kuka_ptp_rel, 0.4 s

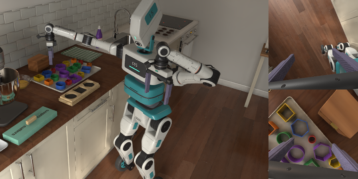R joints 90 74 -66 38 71 -105 -8, 371 -730 114, 1 0 -100, -50 -87 -1, 128. L joints 163 65 -124 105 -54 116 -141, 320 360 311, 0 0 -100, 0 -100 0, 128. Torso joints 378. Base. Camera 1234 1130 1017, -61 -62 -50, -74 66 8

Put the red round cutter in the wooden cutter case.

R: PTP_REL {A1 -0.24, A2 0.41, A3 0.10, A4 -0.21, A5 0.04, A6 -0.05, A7 0.00}
